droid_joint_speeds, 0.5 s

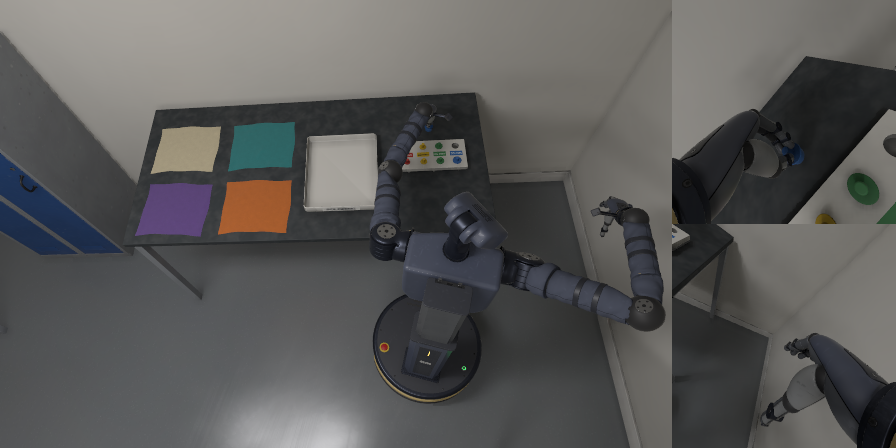R joints 43 124 -44 121 109 -45 7, 374 -483 226, 0 0 -100, 100 0 0, 96, tips 15 -12 123, 21 106 124, 4 106 125, -13 107 122, -28 104 102. L joints 75 13 -54 35 46 -59 15, 795 195 73, 0 0 -100, -100 5 0, 5, tips 15 -37 124, 24 -56 125, 6 -58 125, -10 -40 58, -21 -40 53. Torso joints 670. Base. Camera -574 76 1734, 42 21 -88, 27 -96 -9

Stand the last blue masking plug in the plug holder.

[0.00, 0.00, 0.00, 0.00, 0.00, 0.00, 0.00, 0.00, 0.000, 0.000, 0.000, 0.000, 0.000, 0.000, 0.000, 0.000, 0.000, 0.000, 0.000, 0.000, 0.000, 0.000, 0.000, 0.02, 0.06, -0.10, 0.40, 0.05, -0.20, 0.18, 1.00, 0.000, 0.000, 0.000, 0.000, 0.000, 0.000, 0.000, 0.000, 0.000, -0.001, -0.002, -0.002, -0.001, -0.002, -0.002, -0.001, 0.000, 0.000, 0.000]
